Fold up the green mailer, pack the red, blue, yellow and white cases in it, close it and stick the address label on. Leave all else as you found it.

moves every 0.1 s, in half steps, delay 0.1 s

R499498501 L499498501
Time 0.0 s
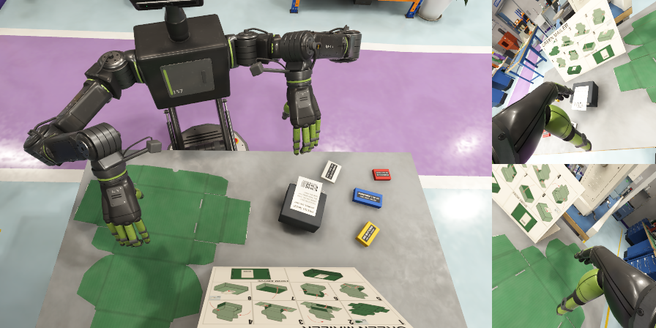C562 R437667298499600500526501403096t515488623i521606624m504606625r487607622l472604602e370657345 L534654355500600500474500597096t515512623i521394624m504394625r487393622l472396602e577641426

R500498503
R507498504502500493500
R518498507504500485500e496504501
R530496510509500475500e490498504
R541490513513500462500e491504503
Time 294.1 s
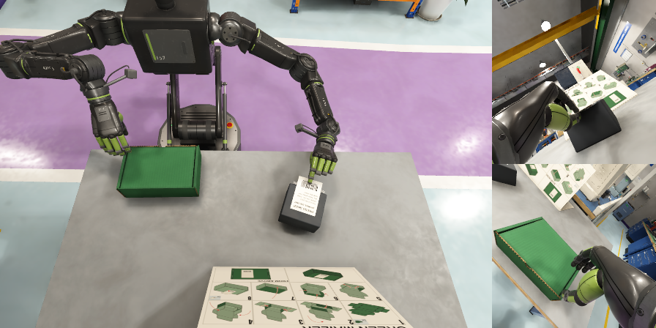C562 R409678361500600500528500404052t515513625i521580626m504580626r488581622l472583609e330645411 L555695337470541414514591539000t515459624i517446625m506456571r490460562l479461556e559693459

hold
L497492503m500500497r500499497l500500498
L497486500
L496474499m500500497l500499498
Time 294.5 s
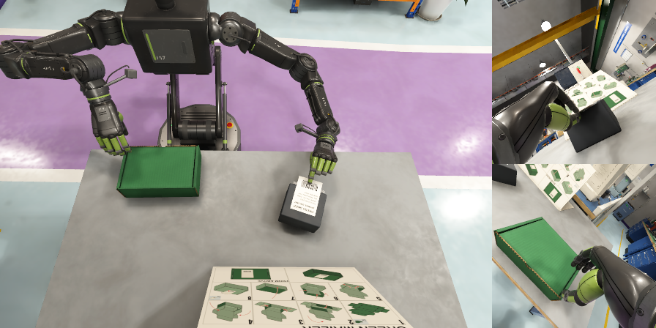C562 R409678361500600500528500404052t515513625i521580626m504580626r488581622l472583609e330645411 L555694337470541414514591539000t515459624i516447625m506456567r490460559l479461553e559693459

L497464497m500500497r499499498
L497452497
L497442497
L497436503t501493498m500499499r500498499l500499499
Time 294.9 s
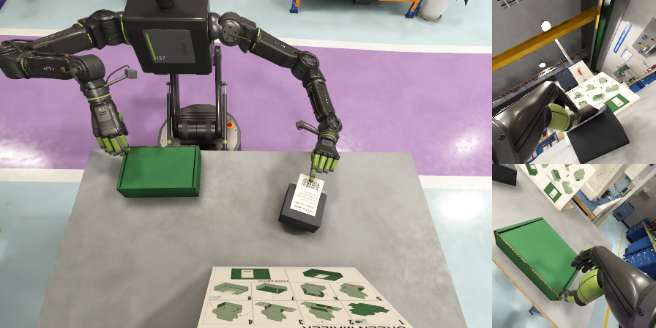C562 R409679361500600500528500404052t515513625i521580626m504580626r488581622l472583609e330645411 L554688336470541414514591539000t515459624i517448625m506456564r490459557l479460552e560690459

L500432508
L507428518
L509428530
L505448526
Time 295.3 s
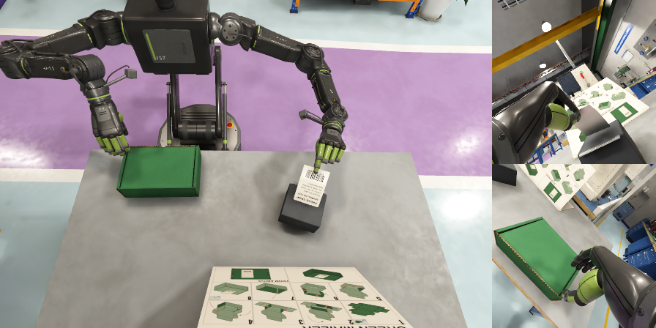C562 R409678361500600500528500404052t515513625i521580626m504580626r488581622l472583609e330645411 L556671338470541414514591539000t515458624i517448625m506455563r490457556l478459551e564678462

L500476511
hold
hold
R473504478500504500500t500504500i500497500m500497500r500497500l500498500 L452494497497492500500
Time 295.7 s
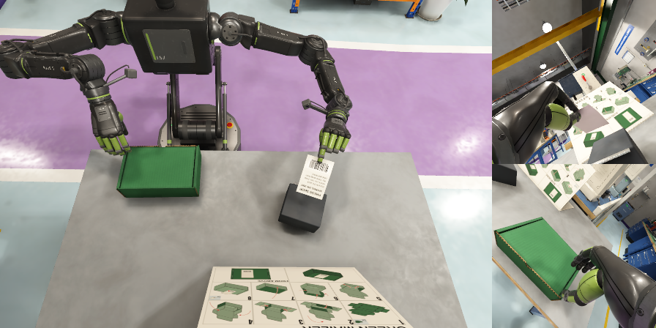C562 R409678361500600500528500404052t515513625i521580626m504580626r488581622l472583609e330645411 L556667340470541414514591539000t515458624i517448625m506455563r490457556l478459551e565676464

R448508455500508500500t500513500i500488500m500488500r500488500l500489500 L404490493496486501500
R437510447500508500500t500513500i500488500m500488500r500488500l500489500e481510512 L384490493497484500500
R439510445500506500500t500512500i500486500m500487500r500487499l500489500e486504511 L387488493496482499500
R443508444500506500500t500512500i500488500m500488500r500488499l500488500e490508507 L390488493494482500500
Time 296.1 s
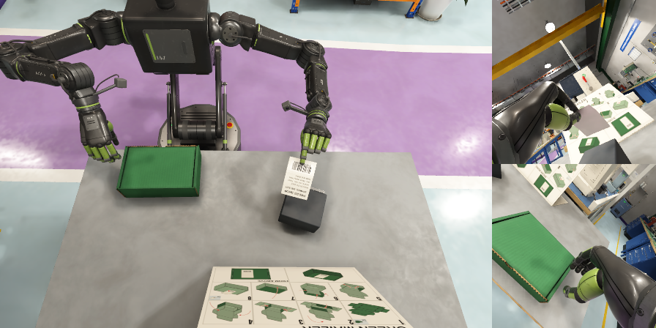C562 R399681352500600500523500403029t515525625i521569626m504569626r488569622l472572609e327647413 L537666338479540411510592538000t515458624i517448625m506455563r490457556l478459551e561688461

R446508450500508500500t500505500i500493500m500494500r500494500l500492500 L391490491496482501500e458572446
R465506470t500505499i500496499m500495499r500496500l501494500 L391490491497484500500e449566436
Rt500506498i500495499 L390488493496484501500e436566428
R499498501497500500500t500501500i500499500m500499500 L390492499496486501500
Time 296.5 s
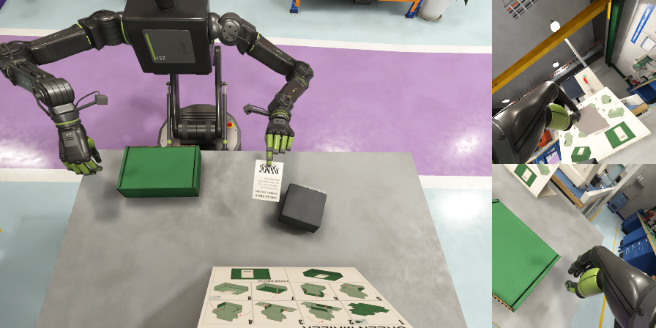C562 R390682343500600501519501402012t515533625i521559626m504560626r488561622l472563610e326649413 L516664336490537408505593537000t515458624i517448625m506455563r490457556l478459551e554700452

Rt500506498i500496499m500499499 L390492504497486500500
Rt500499500i500501500m499500500 L391496511497488500500
L392498516497492500500
L394500523e420534455
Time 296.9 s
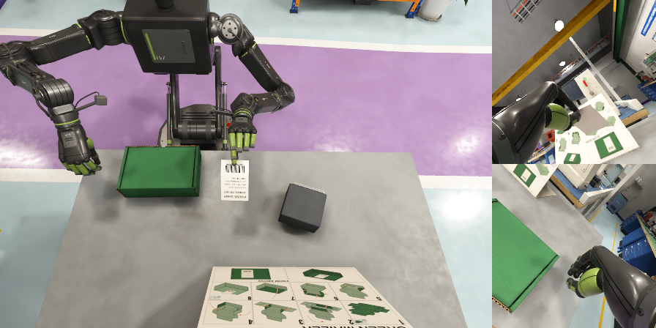C562 R390683343500600500519500402004t515538623i521556625m504558625r488559621l473561610e326649414 L492663336499535406500594535000t515458624i517448625m506455563r490457556l478459551e536713437

Rt500499501i500501500 L396504528500498500500e423528464
Rm501500500 L399506534500498500500e418528473
L399506537e417528480
L402508537e415524485
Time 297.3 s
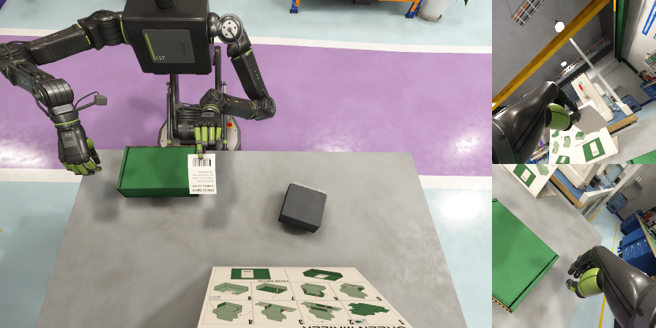C562 R390682343500600500519500402008t515535624i521558625m504559625r488559621l473561610e326649414 L469664342502535406500594535000t515458624i517448625m506455563r490457556l478459551e517720428

L402508537e417518486
L399508537e435498476
L399508537e451480464
L402508537e441484471
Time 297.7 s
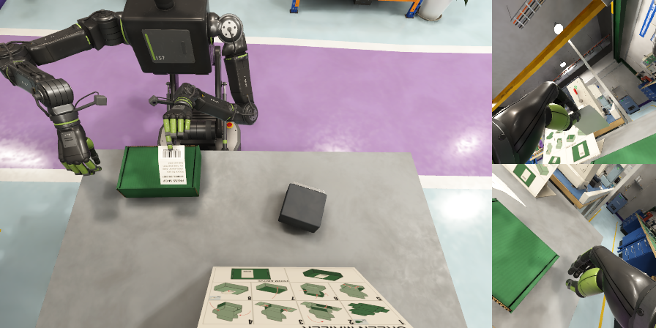C562 R390682343500600500519500402008t515535624i521558625m504559625r488559621l473561610e326649414 L446667350502535406500594535000t515458624i517448625m506455563r490457556l478459551e500723424

L409506536e427498488
L445502523e449502496
L483500508e483500500
hold
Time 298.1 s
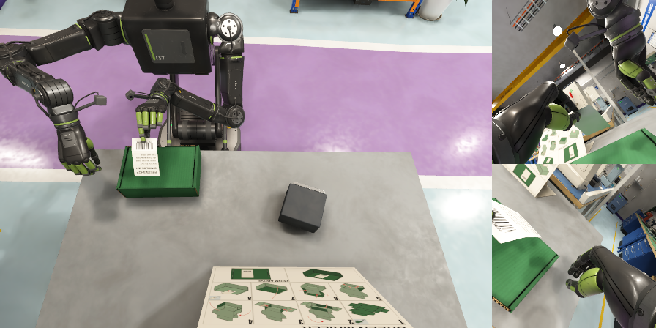C562 R389683343500600500519500402008t515535624i521558625m504559625r488559621l473561610e326649414 L428668356502534406500594534000t515458624i517448625m506455563r490457556l478459551e488721421

hold
hold
hold
R503498503
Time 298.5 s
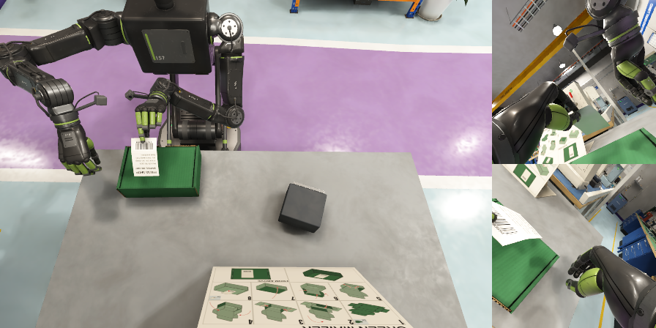C562 R390682343500600500519500402008t515535624i521558625m504559625r488559621l473561610e326649414 L428668356502535406500594535000t515458624i517448625m506455563r490457556l478459551e488721421

L504498501
hold
L504498501
hold
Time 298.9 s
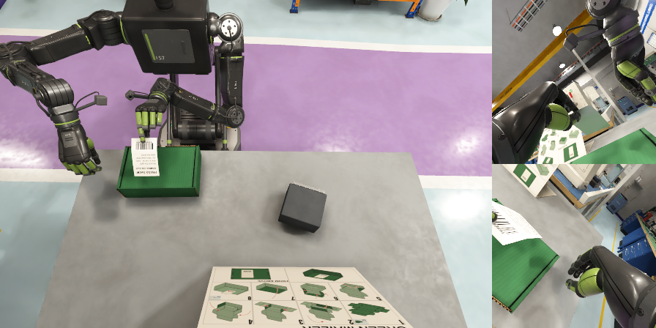C562 R390683343500600500519500402008t515535624i521558625m504559625r488559621l473561610e326649414 L428668356502535406500594535000t515458624i517448625m506455563r490457556l478459551e488721421

hold
L501514499500496506500
L500532497500494508500
L500538497498494507500t502494498
L500538500499496504500
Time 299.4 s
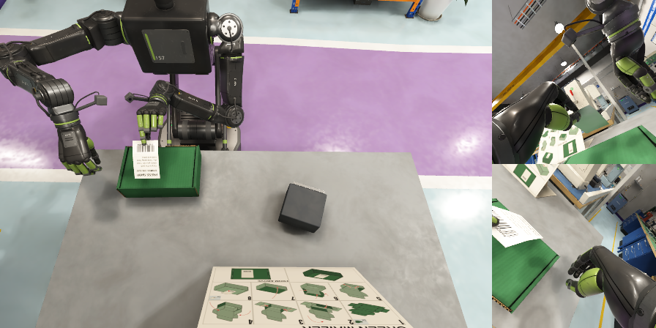C562 R390683343500600500519500402008t515535624i521558625m504559625r488559621l473561610e326649414 L428673356503535406495594535000t515458624i517448625m506455563r490457556l478459551e487724424

L501538504
R510498502 L501536507501500501500e513510513
R541502496500506500500 L501536510506500500500
R574504490500514500500 L501534513508500500500
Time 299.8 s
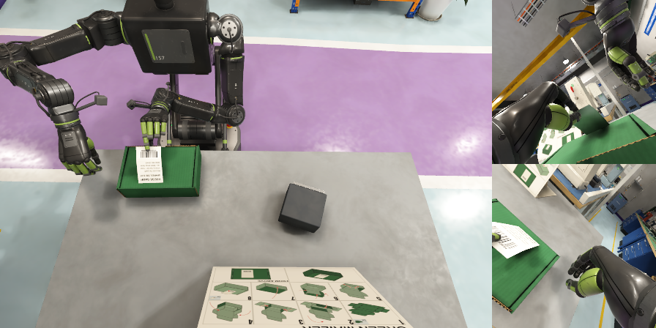C562 R390683343500600500519500402008t515535624i521558625m504559625r488559621l473561610e326649413 L428681356504535406494594534000t516459624i517448625m506455563r490457556l478459551e489727427

R591506487500516500500 L503532514517500500500
R591506487500516500500 L504528513523500500500
R588510493500514500500 L500514508514500500500
R586514497500512500500e574492467
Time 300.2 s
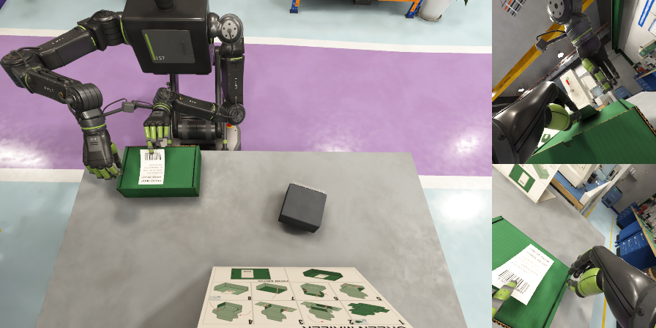C562 R408684340500600500508500400008t515535624i521558625m504559625r488559621l473561610e340647404 L428689359504545411494589545000t516459624i517448625m506455563r490457556l478459551e488729431

R585524501e573498471 L500498503501500501500
R578532505e561510477
R548542506500500500500e534518486
R517540503
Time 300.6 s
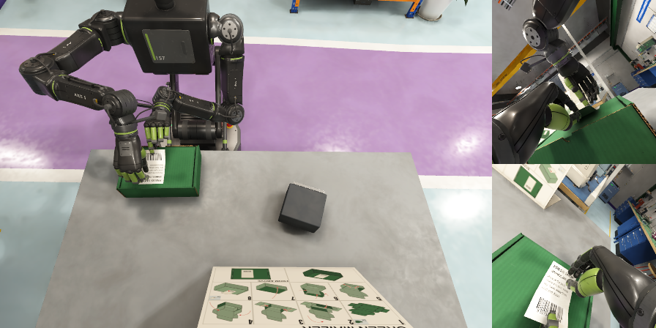C562 R427691340500600500503500400008t515535624i521558625m504559625r488559621l473561610e357648397 L428690359504548412493588547000t516459624i517448625m506455563r490457556l478459551e487729431

R501524501
R500520503
Ri500501501m499500501
Rt500498501
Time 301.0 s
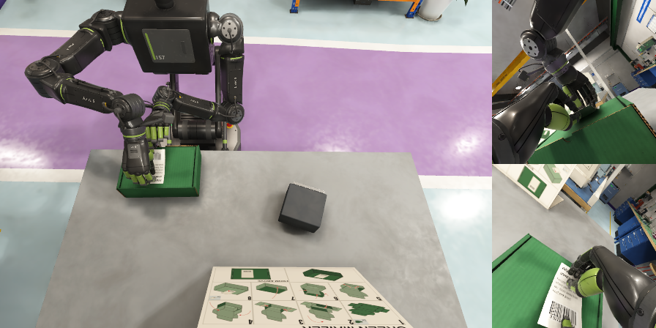C562 R428693339501600499503499400007t515536624i521557625m504558625r488559621l473561610e357649396 L428689359504547412493588547000t516459624i517448625m506455563r490457556l478459551e488729431

hold
Ri501502501m500501501
Rt501498501i501503501 Lt501495499i501506498
Rm500502501 Lt500498499i500502499
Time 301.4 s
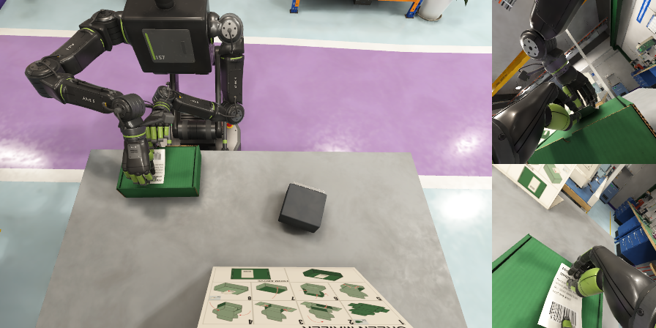C562 R428693339501600499503499400006t514536624i521557625m504558625r488559621l473561610e357649396 L428689359504547412493588547000t516459624i517448625m506455563r490457556l478459551e488729431

Rt501498500 Lt500501500i500499500
Ri500504501 Lt500503500i500497500
Rt502497500 Lt500505500i499495500
Lt500510500i499490500m500501505r500502504l500500503
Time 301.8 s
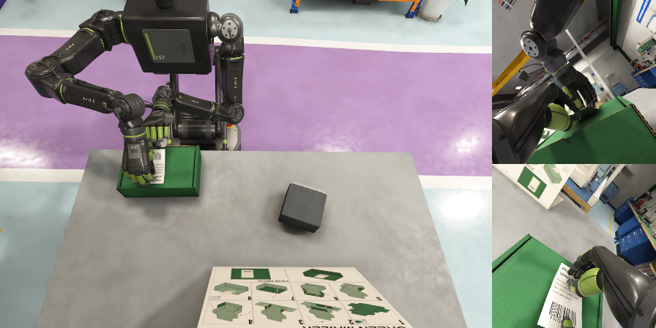C562 R428693339501600499503499400006t514536624i521557625m504557625r488559621l473561610e357649396 L428689359504547412493588547000t515461624i517446625m506455563r490457556l478459551e487729431

Ri500505501m500503501 Lt500511500m500501504r500501504l500501503
Lt500509500m500501507r500502507l501502506
Rt502498501i500506501 Lt500506500m500500504l500501503
Ri500503501m500502501 Lm500499504r500500503l500500503
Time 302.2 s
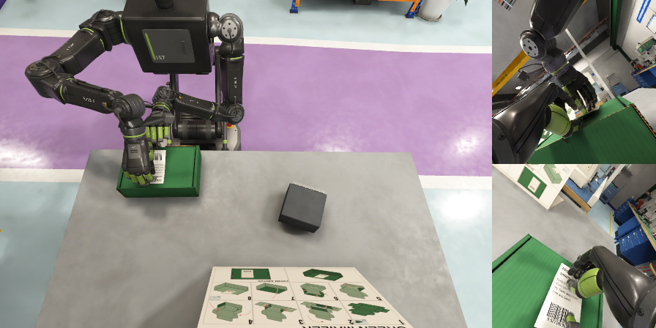C562 R428693339501600499503499400007t514535624i521557625m504558625r488559621l473561610e357649396 L428689359504547412493588547010t515472624i516437625m507456568r490459561l478460555e488729431

Rt501504499i500499500m500499500 Lm500500502r500500502l500500502
Rt502510497i500495499m500498500 Lm500500502r500500502
Rt502514495i500493498m500497499 Lt500502500m500500502
Rt502510496 Lr500500501l501500501
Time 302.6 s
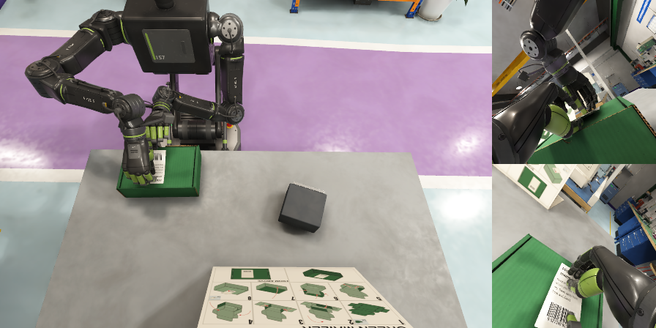C562 R428693339501600499503499400000t515541622i521555624m504556624r488559621l473561610e357649396 L428689359504547412493588547011t515472624i516436625m507456572r490460565l478460558e487729431

Rt499492503i500504502m500504502 Lm500500502r500500501
Ri500506502 Lt500502501
Lt500501501
Rt500495502i500506502m500504502 L501500507
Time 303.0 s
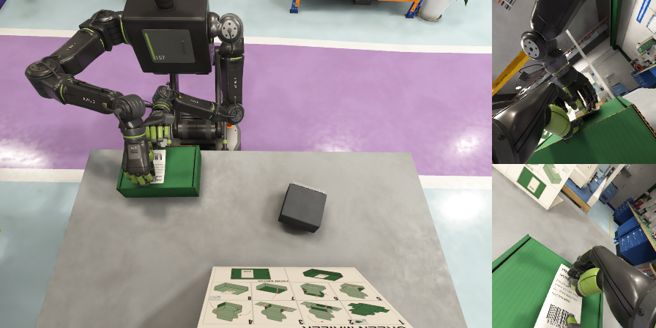C562 R428693339501600498503498400001t515540623i521555624m504556624r488559621l473561610e357649396 L428689359504547412493588547011t515472624i516436625m507456574r490460566l479460559e487729431

Rt500494502i500506502 L501500516
Rt500493502i500507502m500504502 L501498527
R499520504t500492502i500508502 L504492538t499502500
Rt500494501m500504502 L523480547499502499500t498503500e518506510
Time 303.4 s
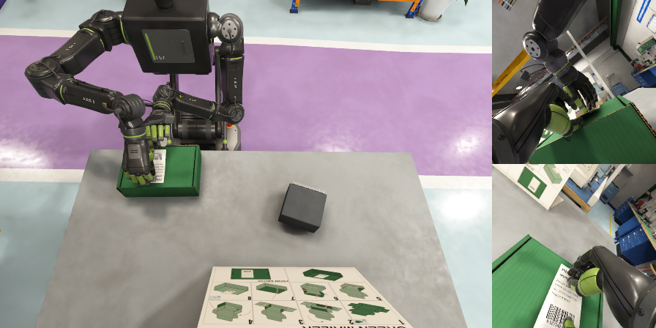C562 R429693339501600499503499400004t515537624i521557625m504557625r488559621l473561610e357649396 L428690361504547412493588547009t516470625i516436625m507456574r490460566l479460559e487730432

R497518503i501505501m500504501 L549470547494502497500e542504509
R497502500t500504499i500498499m500501500 L575470534494502497500e569500511
R497480503t500505499 L590478515494504497500t500498500e592494514
R498470518t500505499i500496499 L596480504493504496500e606484517
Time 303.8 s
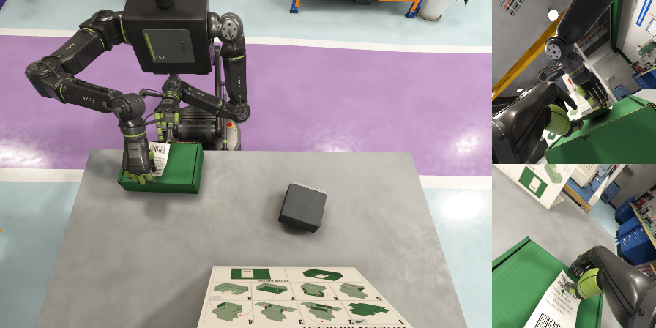C562 R429693340500600500503500400017t515530625i521563626m504560626r488559621l473561610e358649396 L438685369503545411495589545011t514473625i516436625m507456574r490460566l479460559e496731435

R498474538m500499500 L596478501493502496500e609476520
R497494548m500498500 L592474491493502496500
R498512544 L587472477493500498500
R497522525 L584470469494500500500
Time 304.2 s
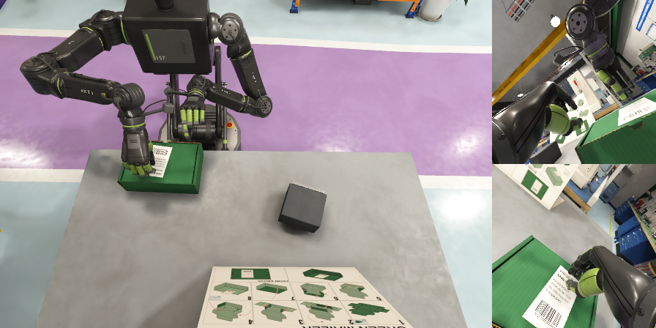C562 R428689346500600500503500400010t515534624i521559625m504559626r488559621l473561610e355646398 L459680368502540409499591540009t515471625i516436625m507456574r490460566l479460559e520726439

R500524508 L584470466494500500500e586446520
R500524503 L584468466493500498500e583442525
R500520503 L577470470493500498500e569446528
L548482484
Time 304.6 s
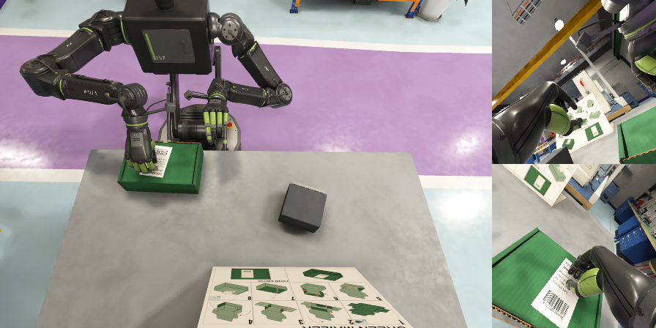C562 R428693349500600499503499400008t515535624i521558625m504558625r488559621l473561610e353648398 L480673360502536407500593536009t515470625i516436625m507456574r490460566l479460559e543711445

R499516501m500501500
R499498501
R498478507i500500501m500502501
R498468521m500501501
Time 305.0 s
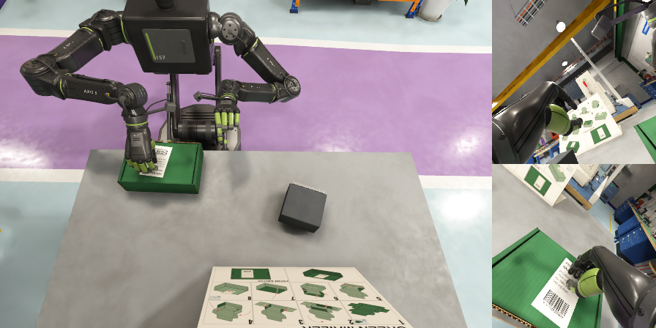C562 R428693349500600500503500400008t515535624i521559625m504558625r488559621l473561610e354648398 L484671358502535406500594535009t515470625i516436625m507456574r490460566l479460559e544710446

R498472538
R497494545e487488507
R495512541i500500499m500499499
R497522525
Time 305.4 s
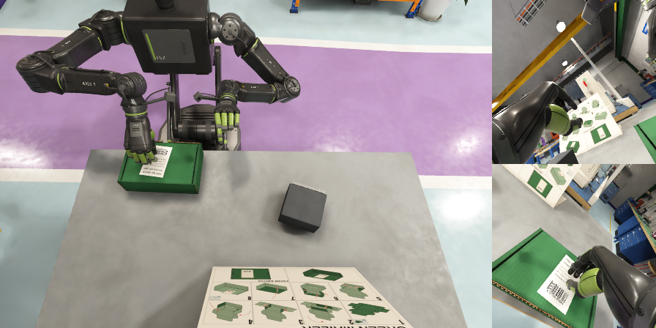C562 R428689357500600500503500400009t515535624i521559626m504559626r488559621l473561610e351645399 L484671358502535406500594535009t515470625i516436625m507456574r490460566l479460559e544710446

R498526510
R499524501
R499518501
R499518501
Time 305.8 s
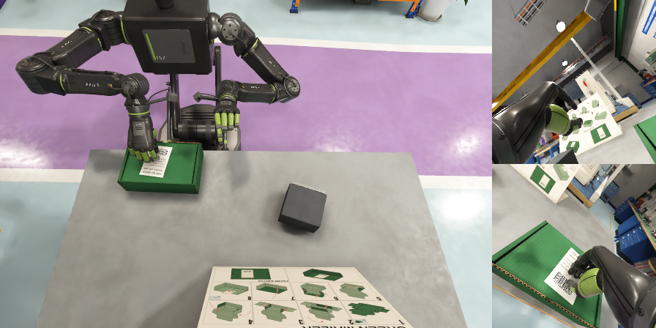C562 R428693359500600500503500400009t515534624i521558625m504558625r488559621l473561610e351647399 L484671358502535406500594535009t515470625i516436625m507456574r490460566l479460559e544710446

R499512501i500500501
R499490501m500501501
R496462501
R490436504
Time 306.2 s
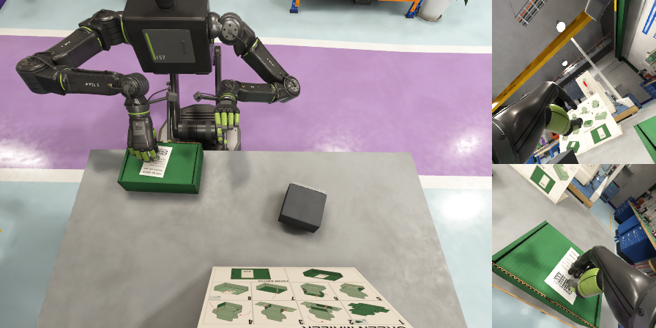C562 R428692359500600500503500400009t515535624i521559626m504559625r488559621l473561610e351646399 L484672358502535406500594535009t515470625i516436625m507456574r490460566l479460559e544710446

R474430511500498500500t500494501i500506500m500506500r500506500l500506500e480464517
R445448520500492500500t500489501i500511500m500511500r500510500l500511500e446474530
R416468526499486499500t500490500r500510500e416498543
R403478530499484499500
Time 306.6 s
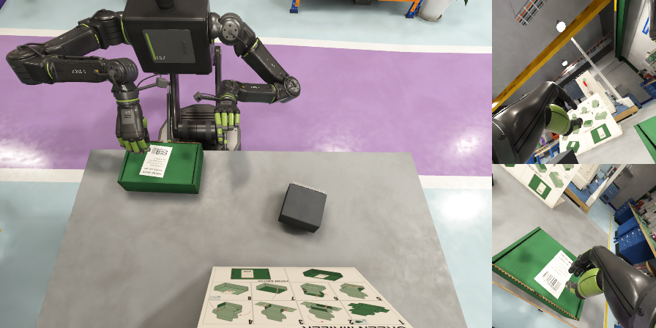C562 R419680362500600500507500400024t515527625i521566626m504567626r488567621l473569610e340641405 L484672358502535406500594535009t515470625i516436625m507456574r490460566l479460559e544710446

R402480531499484501500
R403480530500482503500
R405478531501482501500
R405478531500484500500
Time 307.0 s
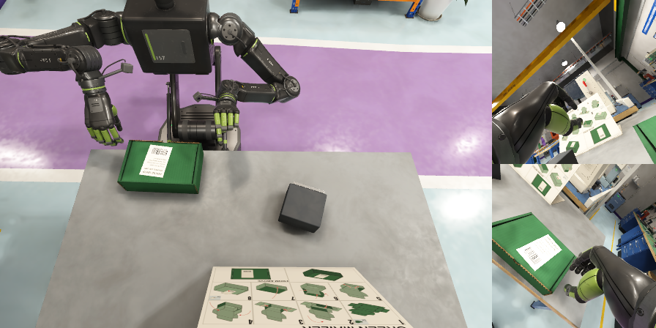C562 R398676368500600500520500402031t515524624i521569626m504570626r488571621l473572610e320646420 L484671358502535406500594535009t515470625i516436625m507456574r490460566l479460559e544710446

R411480528500486500500e437518576
R445488518500490500500e463508550
hold
hold
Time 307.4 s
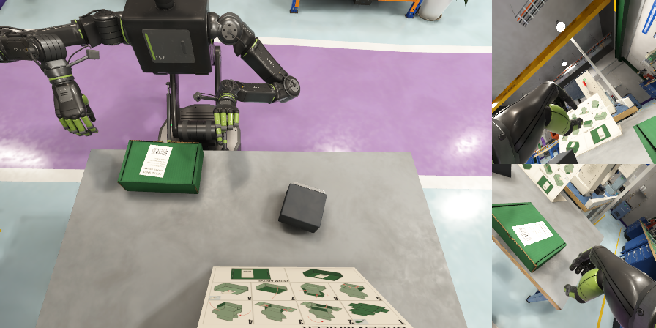C562 R383672373501600500529499404031t515524624i521569626m504570626r488571621l473572610e312648430 L484671359502535406500594535009t515470625i516436625m507456574r490460566l479460559e544710446

hold
hold
hold
R499498501 L499498501
hold
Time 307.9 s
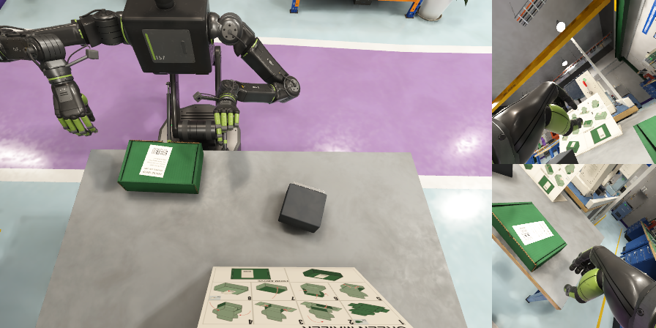C562 R383672373500600500529500404031t515524624i521569626m504570626r488571621l473572610e312648430 L484671358502535406500594535009t515470625i516436625m507456574r490460566l479460559e544710446

hold
hold
R538510493500508500500t500511500i500493500m500488500r500488500l500489500
R575520485500518500500
R592524483501522501500t500505500i500493499m500494499r500495500l500494499
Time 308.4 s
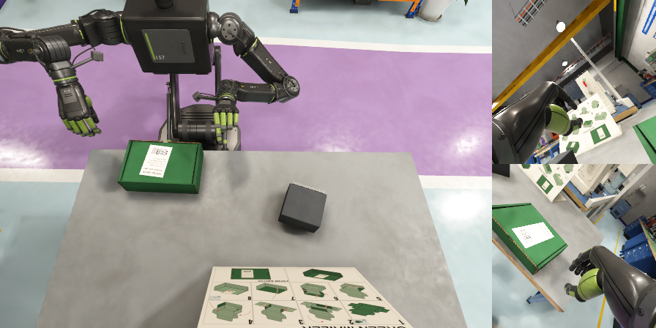C562 R388674372501600500525500403021t515529625i521566626m504564626r488564622l472566610e313647428 L484671359502535406500594535009t515470625i516436625m507456574r490460566l479460559e544710446

R594524481500522500500t500502500i500496499m500499499r500497500l500497499
R589524483500520500500t501506498i500495499m500497499l500499500e580480433
R588522484501520499500t500503500i500497500m500498500e584480440
R588522484499520499500t501509497i500496499m500498499
